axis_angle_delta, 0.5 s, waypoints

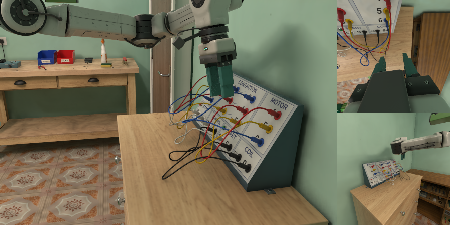R 814 -215 262, 13 -20 -97, 11 -97 21, 49. Base. Camera 544 -862 451, 20 92 -33, 98 -21 1

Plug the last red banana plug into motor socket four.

position: -7.4 -0.3 -1.0; rotation: -0.08 0.78 -0.62 0.7; gripper: 8.0
base: 0.0 0.0 0.0
